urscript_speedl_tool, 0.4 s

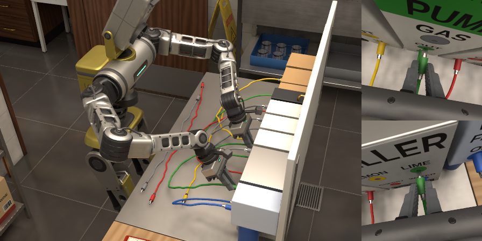R 126 1129 1081, 54 82 -21, -35 0 -93, 14. L 225 1177 1340, 39 91 -15, -36 0 -93, 14. Base. Camera 1297, -2 62 79, 100 4 0

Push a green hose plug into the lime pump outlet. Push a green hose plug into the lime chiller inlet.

speedl(in_tool([0.053, 0.006, 0.027, -0.03, 0.08, 0.02]), a=5) # right
rq_move(254) # right
speedl(in_tool([0.057, -0.007, 0.019, 0.02, 0.09, -0.02]), a=5) # left
rq_move(254) # left
set_base([-0.001, 0.000, -0.001])
